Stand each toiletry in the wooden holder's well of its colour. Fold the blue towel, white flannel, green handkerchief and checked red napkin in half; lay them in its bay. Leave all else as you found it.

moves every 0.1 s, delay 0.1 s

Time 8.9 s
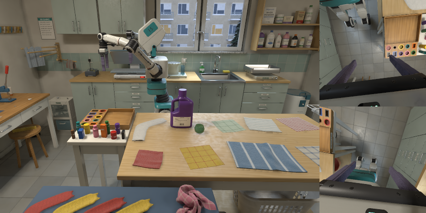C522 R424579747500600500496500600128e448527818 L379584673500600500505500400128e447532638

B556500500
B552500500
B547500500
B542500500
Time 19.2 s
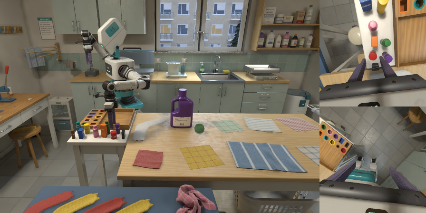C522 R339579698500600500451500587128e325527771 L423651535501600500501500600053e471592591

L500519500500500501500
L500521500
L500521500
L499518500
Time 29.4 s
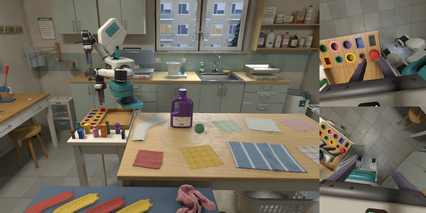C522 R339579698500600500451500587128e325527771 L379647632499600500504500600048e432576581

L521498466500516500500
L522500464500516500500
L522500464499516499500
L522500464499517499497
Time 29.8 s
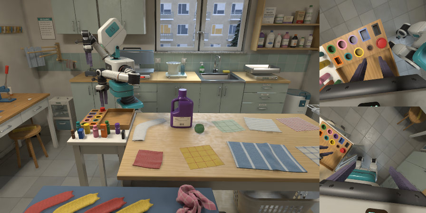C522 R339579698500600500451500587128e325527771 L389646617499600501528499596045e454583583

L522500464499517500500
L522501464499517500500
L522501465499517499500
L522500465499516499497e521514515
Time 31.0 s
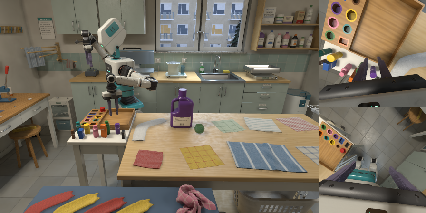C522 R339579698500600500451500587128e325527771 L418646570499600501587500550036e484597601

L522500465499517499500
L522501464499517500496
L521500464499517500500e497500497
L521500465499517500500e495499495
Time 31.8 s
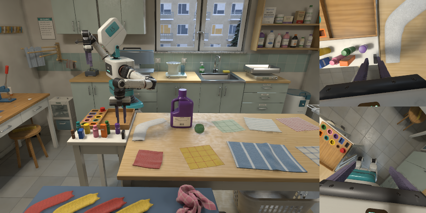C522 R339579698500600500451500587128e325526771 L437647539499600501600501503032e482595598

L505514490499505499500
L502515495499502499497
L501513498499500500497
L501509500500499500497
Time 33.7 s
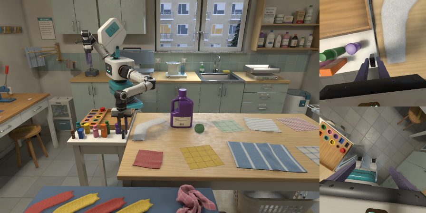C522 R339579698500600500451500587128e325527771 L439665535500600500600500496029e481595598

hold
hold
hold
L500500500500500500497
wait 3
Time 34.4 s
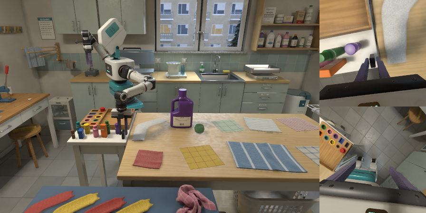C522 R339579698500600500451500587128e325527770 L439666536500600500600500496029e481595598

L500500500500500500497
hold
L500500500500500500497
hold
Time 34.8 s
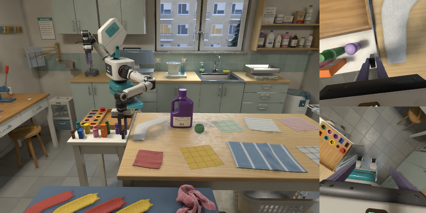C522 R339579698500600500451500587128e325527770 L439666536500600500600500496020e481595598

L500500500500500500497
hold
L500500500500500500497
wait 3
L500495500
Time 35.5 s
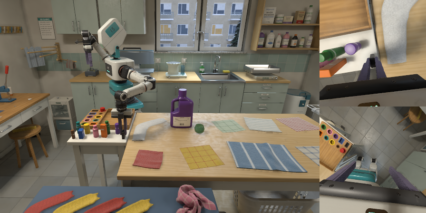C522 R339579698500600500451500587128e325527771 L439666536500600500600500496017e481595598

L500488500
L500479501
L500471500
L500465501
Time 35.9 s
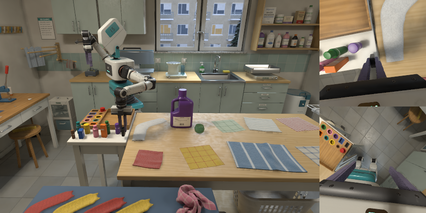C522 R339579698500600500451500587128e325527771 L439659536500600500600500496017e481595598

L499464504
L496471511500496500500
L493480520500492500500e505505505
L490490530500488500500
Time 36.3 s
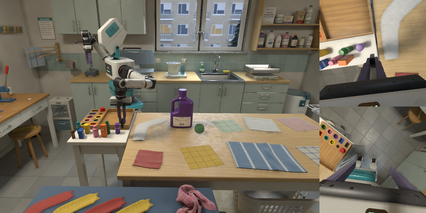C522 R339579698500600500451500587128e325527770 L438645539500600499600500500017e482594598

L488498537501486500500e513502512
L487501540501485501500e514497513
L486501540501485501500e513492512
L482501538501485500500e508491507
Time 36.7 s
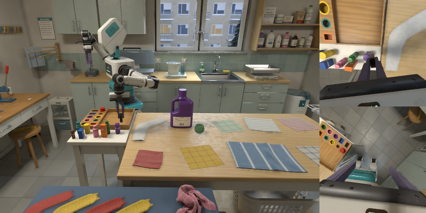C522 R339579698500600500451500587128e325527771 L433643555500600499598501521017e487595603

L478502535501485500500
L473502532501485501500
L470501530501485501500
L469501529501485501500
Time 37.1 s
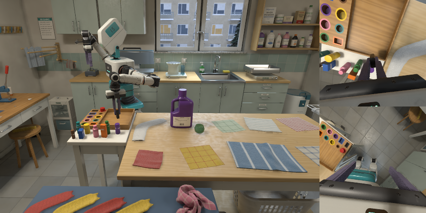C522 R339579698500600500451500587128e325527770 L422644570500600499590501543017e488593605

L469501529501485501500
L469500529501485500500
L469500528501485500500
L469501528501485501500
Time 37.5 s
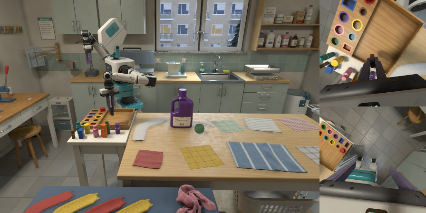C522 R339579698500600500451500587128e325527770 L409644583500600499578500562017e482590598

L469501529501485501500
L469501529501485501500
L469501529500485501500
L469500529500484501500
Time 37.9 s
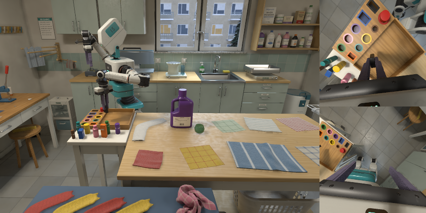C522 R339579698500600500451500587128e325527770 L395645596500600500562500578017e471588590

L470500528501484500500e462493485
L470501528501485500500e461491487
L469501529500485501500
L470500530500485501500
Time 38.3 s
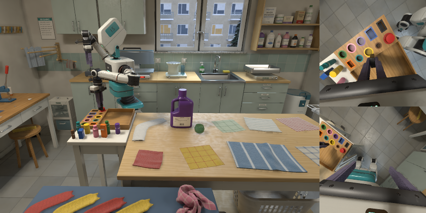C522 R339579698500600500451500587128e325527771 L381645609500600499542501591017e453585583

L472500531501485501500
L474500533501485501500
L476500534501485500500
L478502533501485500500e458493503
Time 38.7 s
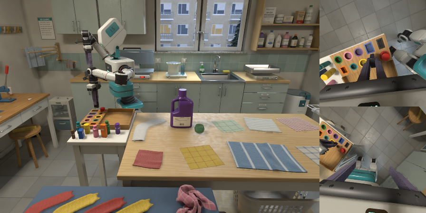C522 R339579698500600500451500587128e325527771 L369645623500600499520501598017e433582580

L481505530500486501500e463493505
L486510522500490501500
L492516514501494500500
L496519506
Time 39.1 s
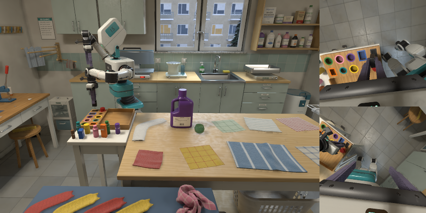C522 R339579698500600500451500587128e325527771 L361648634500600499502501600017e416580582

L498519502
L499514500
L500509500
hold
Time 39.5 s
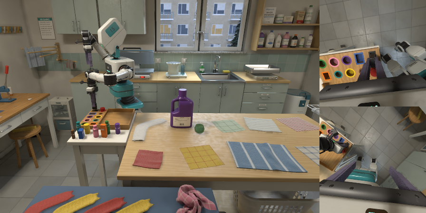C522 R339579698500600500451500587128e325527771 L361655635500600500501500600017e413584582

L500501499
hold
L500500500
hold
L500502501
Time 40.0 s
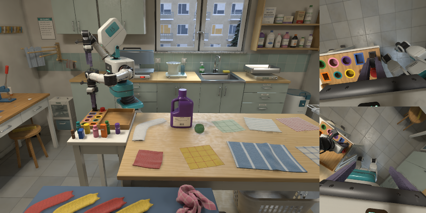C522 R339579698500600500451500587128e325527771 L361656635500600500501500600017e414584582

L500504501
L500506501
L501506501
L500505500
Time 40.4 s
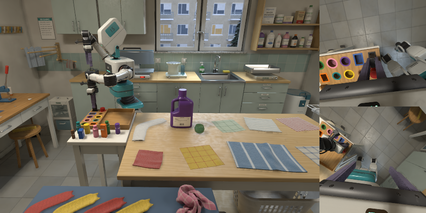C522 R339579698500600500451500587128e325527771 L361658636500600500501500600017e413585582

L500500500
hold
hold
hold
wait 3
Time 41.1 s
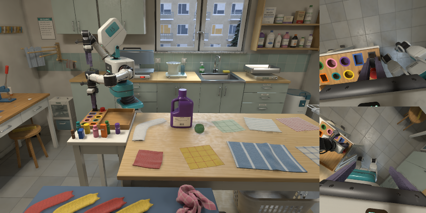C522 R339579698500600500451500587128e325527771 L361658636500600500501500600017e413585582

L500500499
L499500498
L499502498
L500504499
L500505500
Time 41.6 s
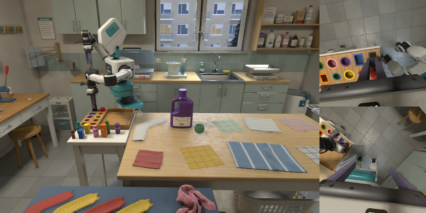C522 R339579698500600500451500587128e325527771 L360659635500600500501500600017e414586582

L500505501
L500505501
L500505500
L500505500
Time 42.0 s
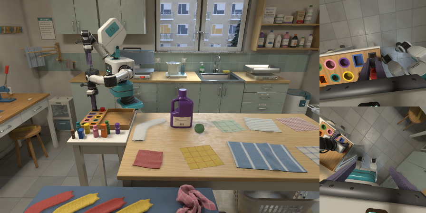C522 R339579698500600500451500587128e325527771 L360661635500600500501500600017e413587582

L500505500
L500505500
L500505500
L500504500
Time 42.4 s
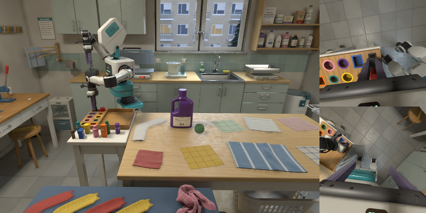C522 R339579698500600500451500587128e325527771 L360664635500600500501500600017e413588582

hold
L500500500
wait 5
L500500500500500500509
hold
hold
hold
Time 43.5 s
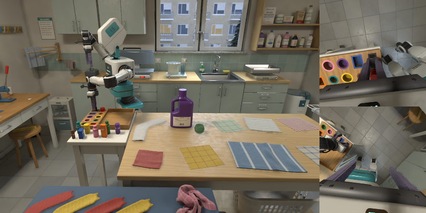C522 R339579698500600500451500587128e325527771 L360664635500600500501500600017e413588582

hold
hold
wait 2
L500495500
L500488500
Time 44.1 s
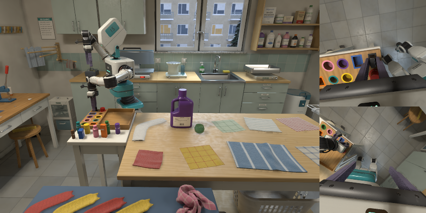C522 R339579698500600500451500587128e325527771 L360664635500600500501500600026e413588582

L501479500
L501471499
L500468496
L499469491
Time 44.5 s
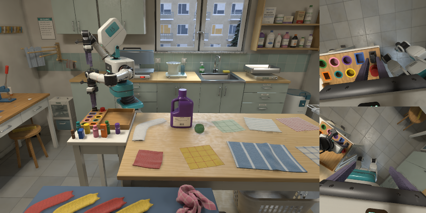C522 R339579698500600500451500587128e325527771 L361653635500600500501500600026e414585582

L499479479
L499491467
L498498460
L498501458
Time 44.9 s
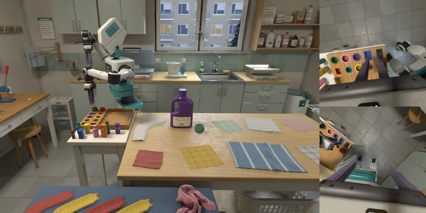C522 R339579698500600500451500587128e325527771 L360646624500600500501500600026e421582581

L497501457
L497500457499500500503e516499499
L498500458
L498499458
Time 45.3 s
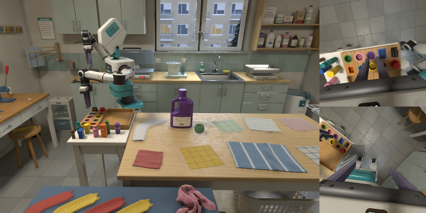C522 R339579698500600500451500587128e325527771 L359646605500600500501500600026e429583580

L498500458
L498500458
L498500458
L498500458
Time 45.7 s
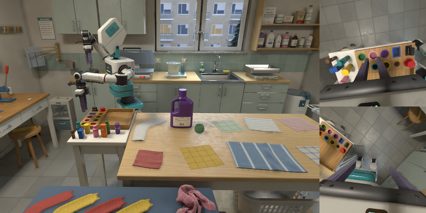C522 R339579698500600500451500587128e325527771 L358646586500600501501499600029e433583580

L498500458
L497500458
L497500458
L498500458
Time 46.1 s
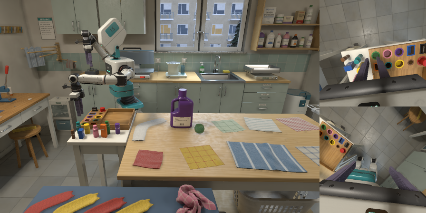C522 R339579698500600500451500587128e325527771 L357646567500600501501499600029e431584580

L498499459e488495501
L498499459499499501503
L497499458
L498501459499500500500
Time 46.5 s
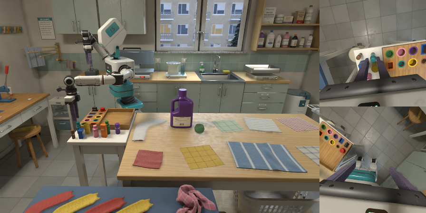C522 R339579698500600500451500587128e325527771 L357645549499600501501499600029e426583580

L498504466
L498507475
L498511484
L499513491
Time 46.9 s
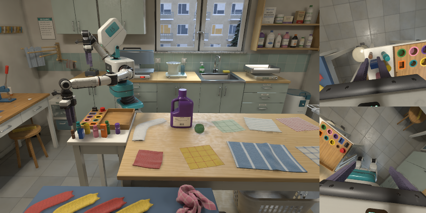C522 R339579698500600500451500587128e325527771 L356648535500600501501499600032e415583582

L499511496
L500508499
L500504500
hold
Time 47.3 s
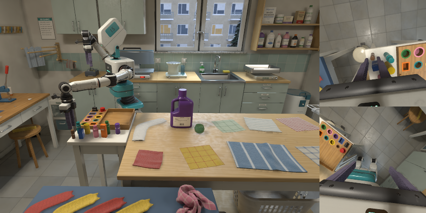C522 R339579698500600500451500587128e325527771 L356652534500600500501500600032e413585582

hold
L500504500
L500509500
L500516500
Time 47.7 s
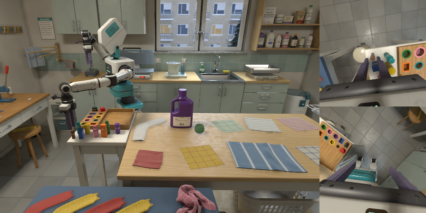C522 R339579698500600500451500587128e325527771 L356653533499600500501500600032e414586582

L499520499
L499519499
L500516500
L500511500
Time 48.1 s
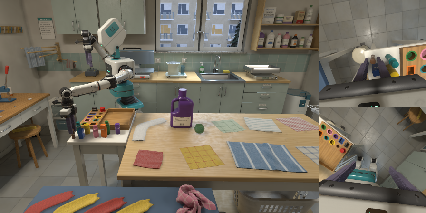C522 R339579698500600500451500587128e325527771 L356661533500600500501500600032e413589582

L500508500500500499500
hold
L500501500500500500500
hold
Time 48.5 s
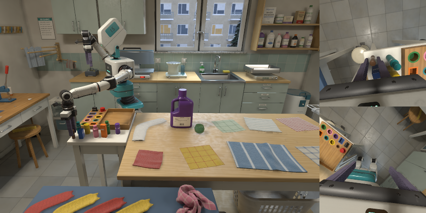C522 R339579698500600500451500587128e325527771 L356664533500600500501500600032e412591583

hold
L500500500500500500497
hold
hold
hold
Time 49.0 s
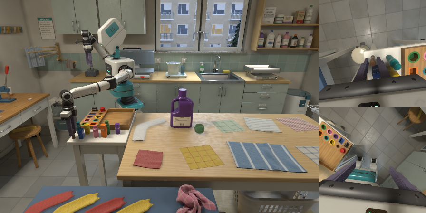C522 R339579698500600500451500587128e325527771 L356664533500600500501500600031e412591583

L500500500500500500497
hold
L500500500500500500497
hold
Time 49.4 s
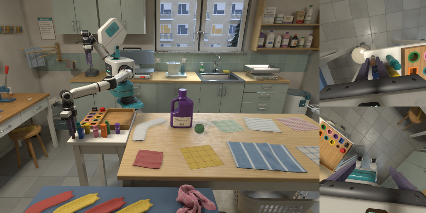C522 R339579698500600500451500587128e325527771 L356664533500600500501500600023e412591583

L500500500500500500497
hold
L500500500500500500497
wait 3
L500495500
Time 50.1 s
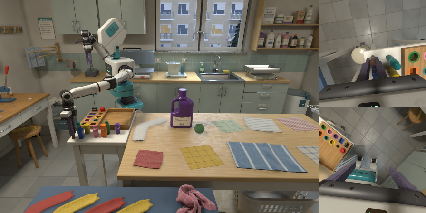C522 R339579698500600500451500587128e325527771 L356664533500600500501500600020e412591583

L500489500
L500480500
L500472500
L500465500
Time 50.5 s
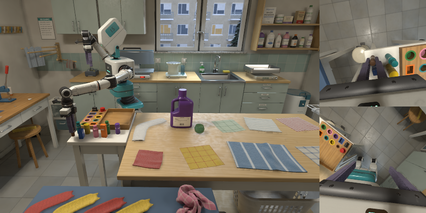C522 R339579698500600500451500587128e325527771 L356658533500600500501500600020e413589582

L500461501
L501464505
L502470510
L505481520
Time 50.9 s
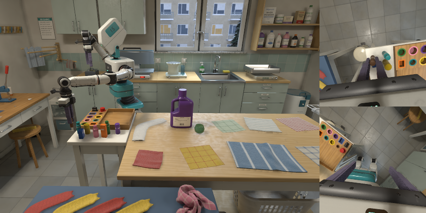C522 R339579698500600500451500587128e325527771 L356642535500600500501500600020e413582583

L507492530
L509498536
L509501540
L509503541
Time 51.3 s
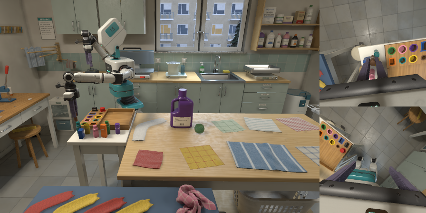C522 R339579698500600500451500587128e325527771 L359638548500600499501501600020e425581581

L510505541
L510506540
L510508540
L510509540e516501501
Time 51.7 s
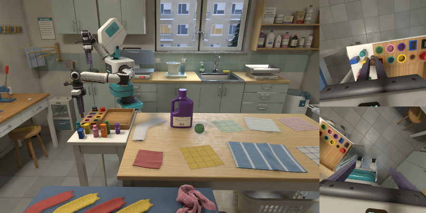C522 R339579698500600500451500587128e325527771 L363640566500600499501501600020e436583580

L511509539e514501501
L511509539e512502501
L510510539e511503501
L510509539e510503501
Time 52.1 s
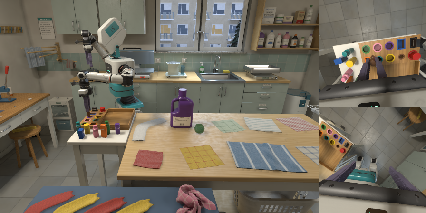C522 R339579698500600500451500587128e325526771 L368644584500600499501501600020e442583581

L511508539e506501501
L510507539
L510507539
L510504539
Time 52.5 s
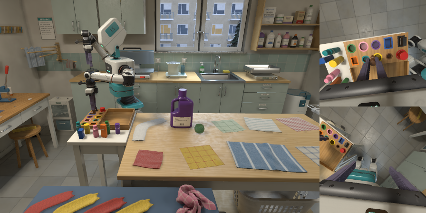C522 R339579698500600500451500587128e325527771 L373648601500600499501501600020e445584581

L509502538
L507504532
L505507524
L503511515
